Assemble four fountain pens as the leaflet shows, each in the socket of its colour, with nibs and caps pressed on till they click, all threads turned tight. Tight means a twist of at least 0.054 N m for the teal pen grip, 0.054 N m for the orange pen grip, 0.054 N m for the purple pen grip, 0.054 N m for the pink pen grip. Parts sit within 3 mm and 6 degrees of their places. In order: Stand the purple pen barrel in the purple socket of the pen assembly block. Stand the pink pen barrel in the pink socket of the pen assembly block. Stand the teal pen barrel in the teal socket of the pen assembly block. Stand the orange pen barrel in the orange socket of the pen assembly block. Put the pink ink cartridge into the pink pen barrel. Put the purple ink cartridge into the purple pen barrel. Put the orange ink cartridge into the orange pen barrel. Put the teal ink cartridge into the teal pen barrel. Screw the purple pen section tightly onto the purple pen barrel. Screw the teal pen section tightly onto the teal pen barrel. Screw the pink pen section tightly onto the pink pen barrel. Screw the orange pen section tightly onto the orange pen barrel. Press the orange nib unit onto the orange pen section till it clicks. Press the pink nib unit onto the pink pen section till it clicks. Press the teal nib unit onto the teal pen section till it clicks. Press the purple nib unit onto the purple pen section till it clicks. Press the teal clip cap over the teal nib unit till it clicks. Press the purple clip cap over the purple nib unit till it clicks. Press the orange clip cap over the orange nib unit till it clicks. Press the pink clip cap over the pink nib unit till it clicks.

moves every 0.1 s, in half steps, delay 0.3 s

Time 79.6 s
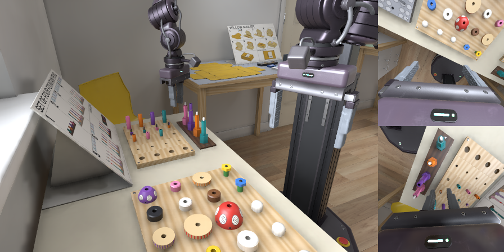C525 R488580454500600500454500411027e489462513 L554560352500600500431500573110e625520403

R474518480499388502500
R478520483500388500500
R478520483498388499500
R480524484498388499500e488502459
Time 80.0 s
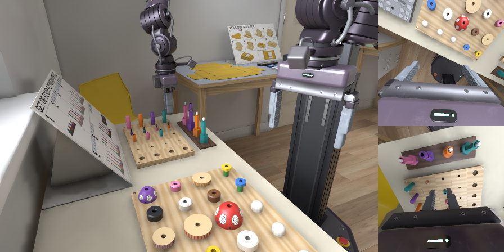C525 R481584450500600501538500408027e486464506 L554560352500600500431500573110e625520403

R483528487499386502500e488502453
R485528487499386502500
R491526493500388500500
R497526497500388500500
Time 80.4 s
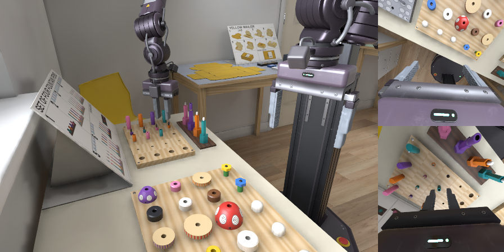C525 R476589446501600500595499469027e484465498 L554560352500600500431500573110e625520403

R502540501499388502500
R502552499499396502500
R502536501500436500500
R502510499500478500500
